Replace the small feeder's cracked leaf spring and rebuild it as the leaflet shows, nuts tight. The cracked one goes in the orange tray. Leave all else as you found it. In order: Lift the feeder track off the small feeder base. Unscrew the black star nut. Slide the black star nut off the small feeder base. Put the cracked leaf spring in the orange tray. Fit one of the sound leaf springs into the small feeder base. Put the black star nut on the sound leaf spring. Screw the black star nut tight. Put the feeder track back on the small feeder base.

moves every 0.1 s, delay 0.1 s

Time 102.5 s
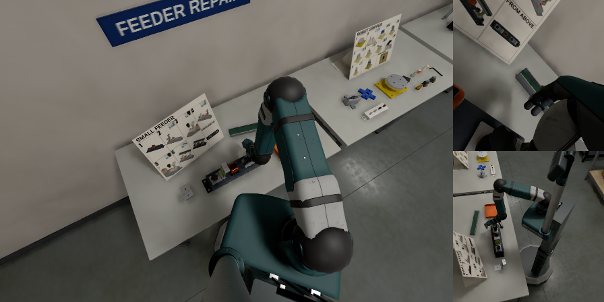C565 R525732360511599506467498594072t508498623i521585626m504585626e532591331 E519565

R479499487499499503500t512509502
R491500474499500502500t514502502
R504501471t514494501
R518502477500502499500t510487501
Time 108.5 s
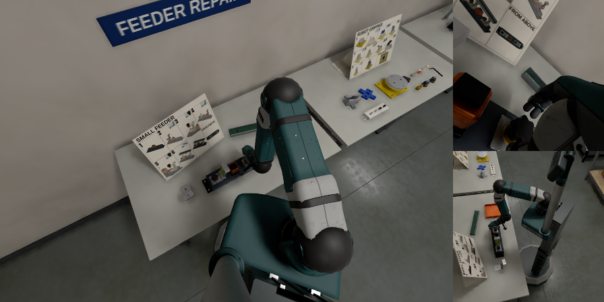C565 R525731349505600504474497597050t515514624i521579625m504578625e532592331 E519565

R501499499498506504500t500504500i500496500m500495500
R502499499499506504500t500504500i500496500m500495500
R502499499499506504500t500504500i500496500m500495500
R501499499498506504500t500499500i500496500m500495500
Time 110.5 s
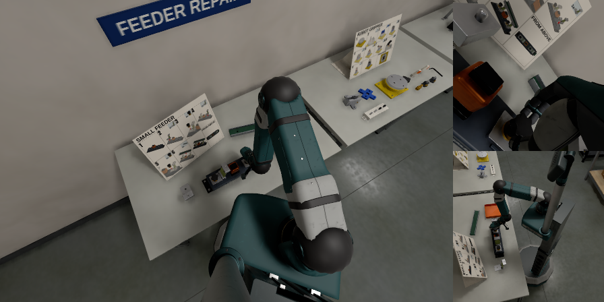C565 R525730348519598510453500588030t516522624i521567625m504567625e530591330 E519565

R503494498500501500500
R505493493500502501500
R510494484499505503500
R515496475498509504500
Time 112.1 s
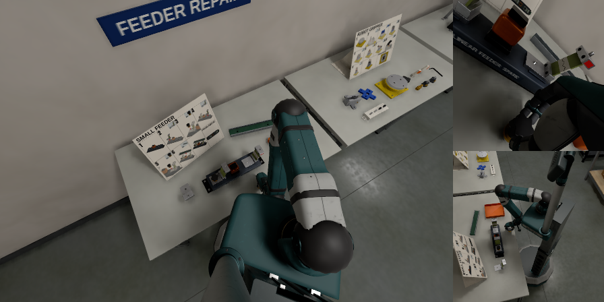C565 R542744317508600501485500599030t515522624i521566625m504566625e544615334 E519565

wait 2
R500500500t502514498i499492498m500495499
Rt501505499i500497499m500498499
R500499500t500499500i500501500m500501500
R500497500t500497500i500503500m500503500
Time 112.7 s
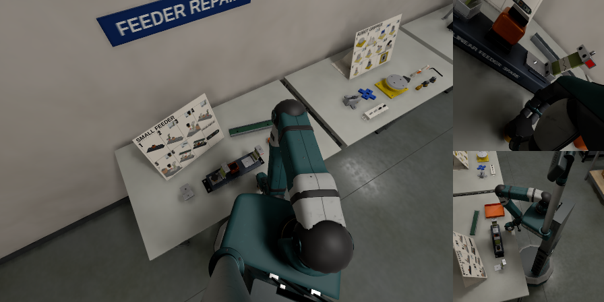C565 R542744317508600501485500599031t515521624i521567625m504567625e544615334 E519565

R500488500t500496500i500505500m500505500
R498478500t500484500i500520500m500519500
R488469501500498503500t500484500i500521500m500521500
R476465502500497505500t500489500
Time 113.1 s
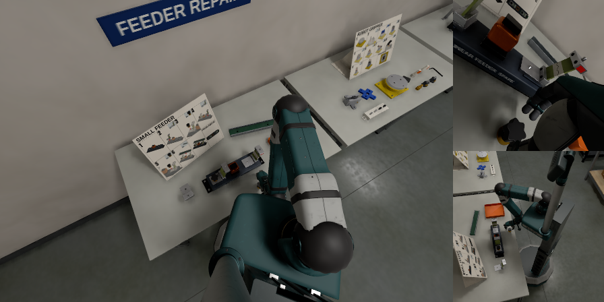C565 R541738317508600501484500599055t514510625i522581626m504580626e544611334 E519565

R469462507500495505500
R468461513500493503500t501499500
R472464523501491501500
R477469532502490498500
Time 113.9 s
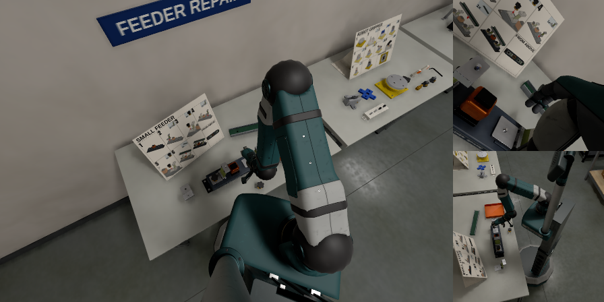C565 R523712339511599508461497592072t515503624i521590625m504591625e529574324 E519565

R523494539505492488500
R532498528503496489500
R531501516502499492500
R525502508502500495500
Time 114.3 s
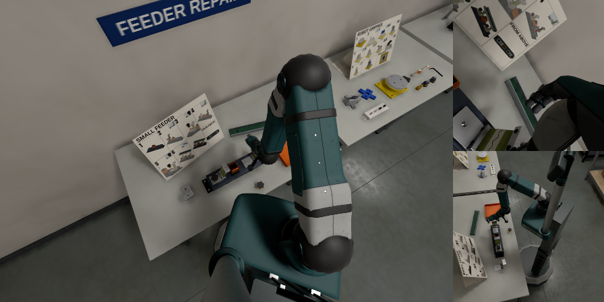C565 R533710354525596515451499587072t515503624i521590625m504591625e536570323 E519565

R514502503501500497500
hold
hold
hold
R501506499t500505500i500494500m500495500
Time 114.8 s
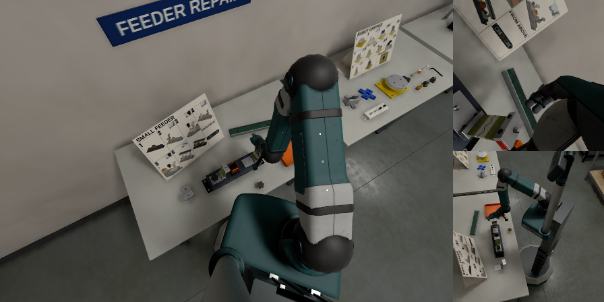C565 R538711355529594516451500587072t515503624i521590625m504591625e540571324 E519565

R501513499
R501515500t500505500i500494500m500495500
R501513500t500504500i500494500m500495500
R501508500t500504500i500494500m500495500
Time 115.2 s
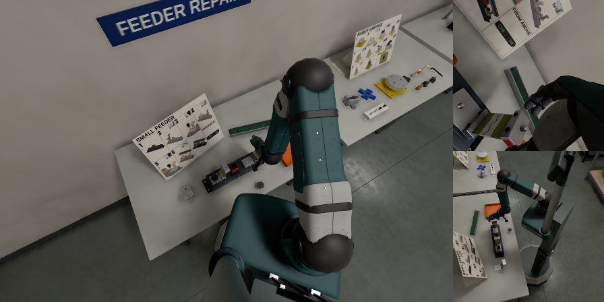C565 R539715355529594516451500587063t516508624i521585625m504586625e540576326 E519565

Rt500504500i500494500m500495500
R500500500t500504500i500495500m500495500
Rt500504500i500495500m500495500
Rt500504500i500501500m500495500
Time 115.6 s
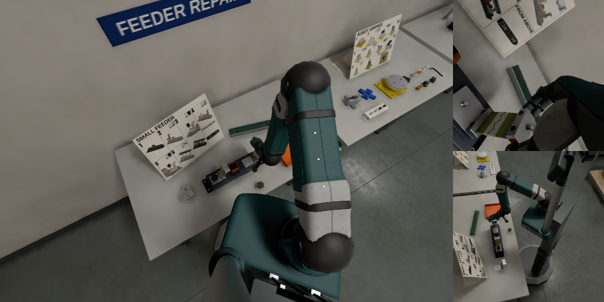C565 R539717355529594516451500587051t516512624i521578625m504580625e540578328 E519565

Rt500504500i500501500m500495500
Rt500501500i500499500m500499500
Rt500511499i499492499m500496499
Rt501522496i499485498m500493498
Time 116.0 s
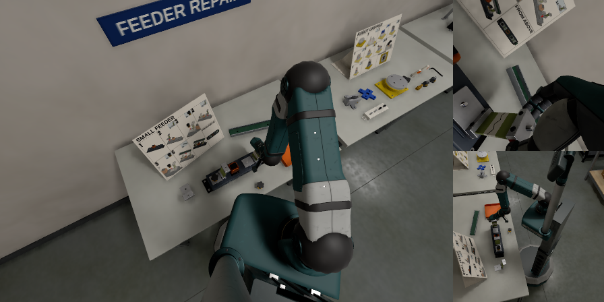C565 R539717355529594516451500587048t516514625i521577625m504577626e540578327 E519565

Rt502529493i499481496m500490497
hold
R500499500t502529493i500480496m501488497
R500494500
R500488500
R501484500
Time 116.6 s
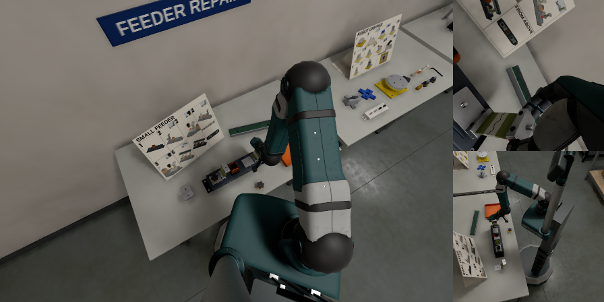C565 R539716355529594516451500587044t516516624i522575626m504575625e540577327 E519565

R502482500500501500500
R507483503500502500500
R513486507500503500500
R525491513500506499500
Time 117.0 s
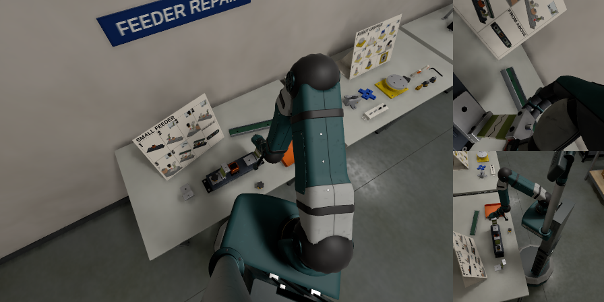C565 R540709355529594516453500588044t516516625i522575626m505575625e542570324 E519565

R537497518500508499500
R545501522500510499500
R549503524500511499500
R550503524500511499500
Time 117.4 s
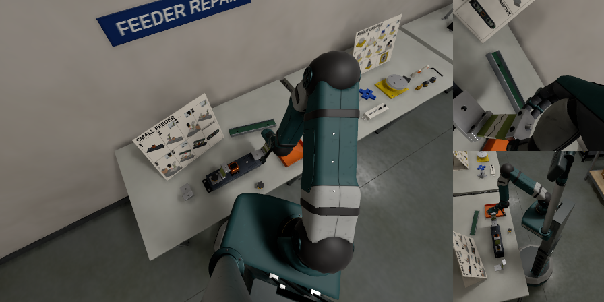C565 R553708362532594512462501593044t516516625i522575626m505575625e551569323 E519565

R550503524500511500500
R549503523500511500500
R549503523500510500500
R547503522501510500500
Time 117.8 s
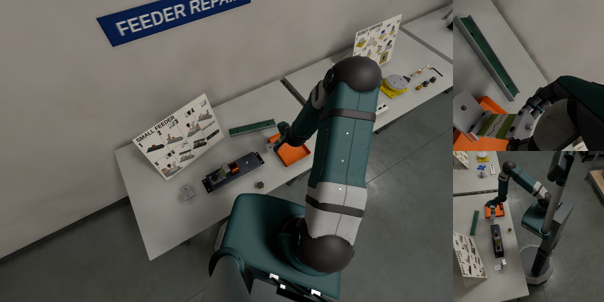C565 R574710372533594507477501597044t516516625i522575626m505575625e563572324 E519565

R543502520501509501500
R534502515500507501500
R525501511500505500500
R513500506
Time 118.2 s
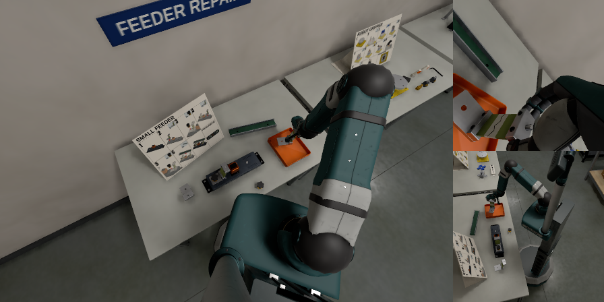C565 R591711380533594503490501599044t516516625i522575626m505575625e572577323 E519565

hold
R500499500
hold
R500501500
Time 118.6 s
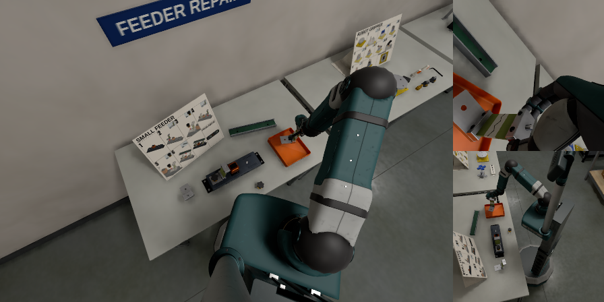C565 R595711382533594502492500600044t516516625i522575626m505575625e573578323 E519565

R499508500
R499517500
R499522500
R499522500
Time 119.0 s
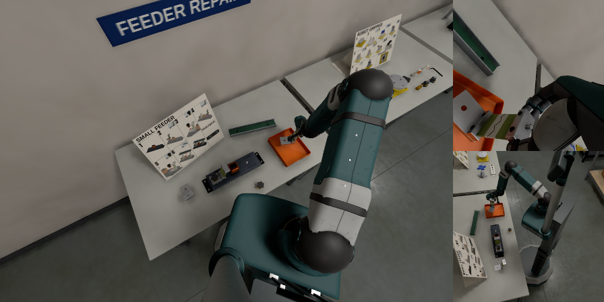C565 R595715382533594502492500600044t516516625i522575626m505575625e574581325 E519565

R499518500
R499514500
R499511500t503530492i499481495
R499509500
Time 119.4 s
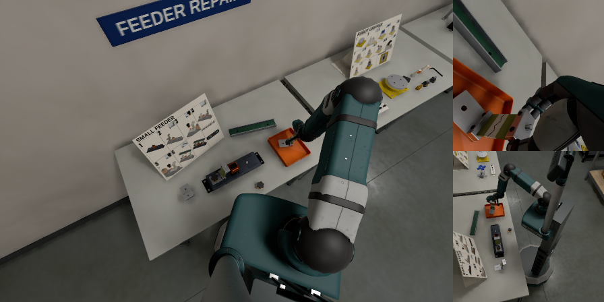C565 R595723382533594502492500600044t516516625i522575626m505575625e575588327 E519565

R499505500
hold
hold
Rt501523495i499486497m500492498
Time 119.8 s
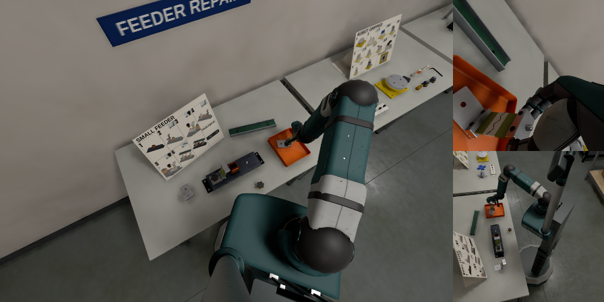C565 R594726382533594502492500600044t516515624i522575625m504575625e575591327 E519565

Rt500508499i500495499m500497499
R500499500t500499500i500501500m500501500
R500496500t500497500i500503500m500503500
R500487499t500496500i500505500m500505500
R497479500500500500500t500486500i500517500m500516500
R482481505498498502500t499486500
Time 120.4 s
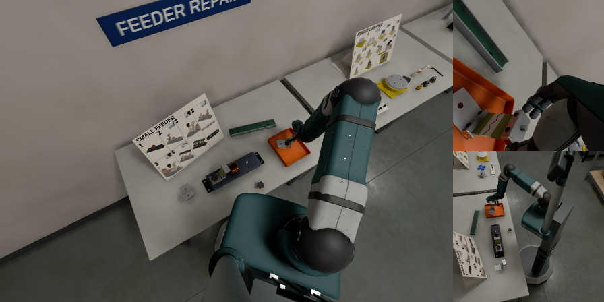C565 R594722382533594503492500600054t516511625i522579626m504580626e574588327 E519565

R465488510495496504500t499492500i499510500
R453494512494495505500
R448496512493495506500t500501500
R445496509493495506500i500499500
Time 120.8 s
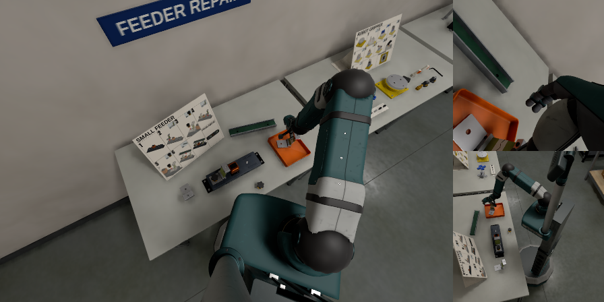C565 R579718385527596498486506599078t515500625i521593626m504592626e567582327 E519565

R445495506494495505500t500501500
R444495502494495505500
R444494500494496505500
R443494497494496504500
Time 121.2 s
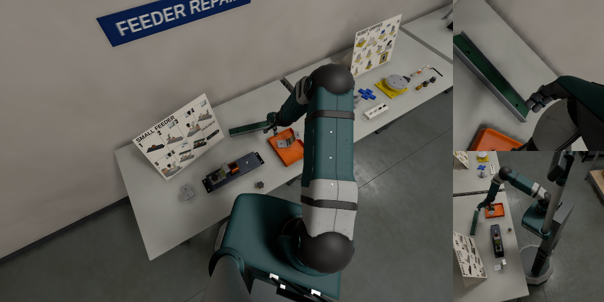C565 R557716387521597491478514597076t515501625i521592626m504592625e555580328 E519565

R444495494494496504500
R444495491494496504500
R445495489494496503500
R446495486494496503500
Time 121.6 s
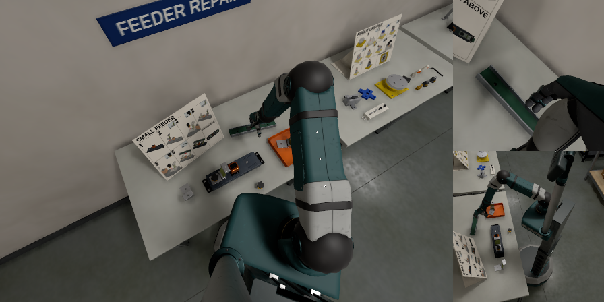C565 R534713384517597484472521594076t515501625i521592626m504592625e542578328 E519565

R446496483494496503500
R447496480494497502500
R448496478494497502500
R449496476494497501500
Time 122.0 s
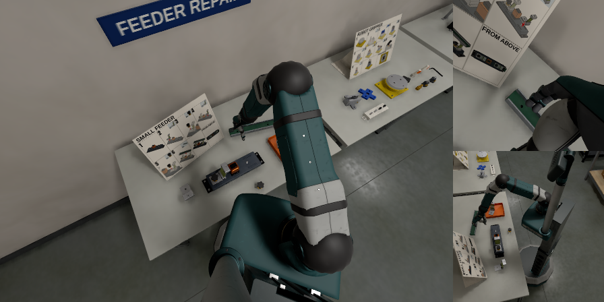C565 R512712377515596476466528590076t515501625i521592626m504592625e530576325 E519565

R450497473493496501500
R452498470494496500500
R454498469494497500500
R455499466494497500500
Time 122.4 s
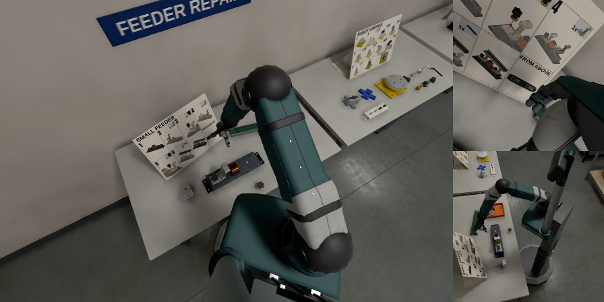C565 R492711365515594468461535585076t515501625i521592626m504592625e518574320 E519565

R456500464494497499500
R458500461494497499500
R460501459494497499500
R463502458495497498500
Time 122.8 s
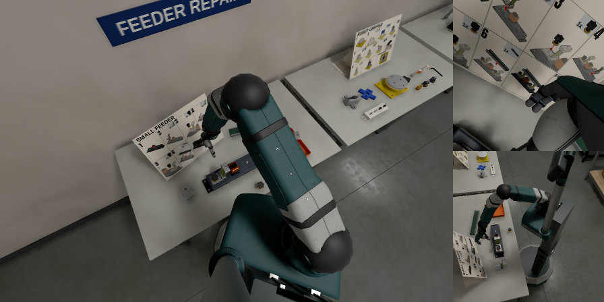C565 R475710350518590461458543580076t515501625i521592626m504592625e507574314 E519565

R465503456495497498500
R468503454495497497500
R471505453495497497500
R474506452495497496500
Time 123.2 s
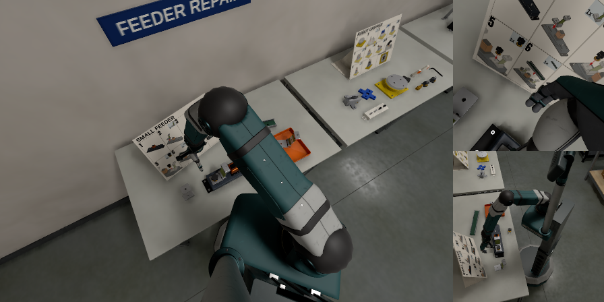C565 R461711331523587455455550574076t515501625i521592626m504592625e496574306 E519565

R477508450495497496500
R479508451496497496500
R482508454497497496500
R487507464497498497500
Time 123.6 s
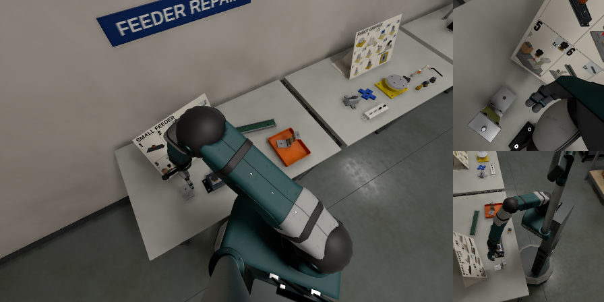C565 R452715311530582451455557569076t515501625i521592626m504592625e486576297 E519565

R492505474498499498500
R496503487499499499500
hold
R500500500
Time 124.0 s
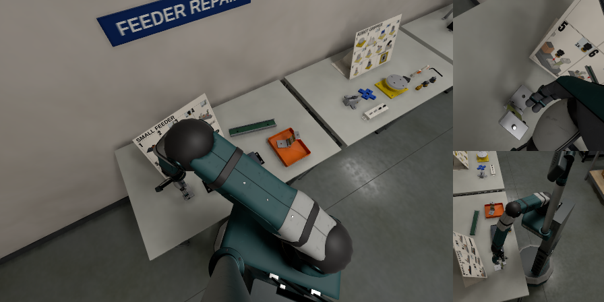C565 R449717302533580450456560567076t515501625i521592626m504592625e481578291 E519565

hold
R500501500t500504500i500497500m500495500
R501507500
R501515499t500504500i500497500m500495500
R502521499t500504500i500497500m500495500
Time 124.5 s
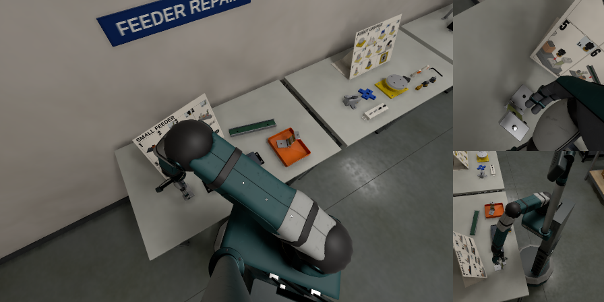C565 R449718302533580450456560567070t515504625i521590626m504588626e480579291 E519565

R502523498500500500500t500504500i500497500m500495500
R503519496t500504500i500497500m500495500
R504513494t500504500i500497500m500495500
R503506496t500504500i500496500m500495500
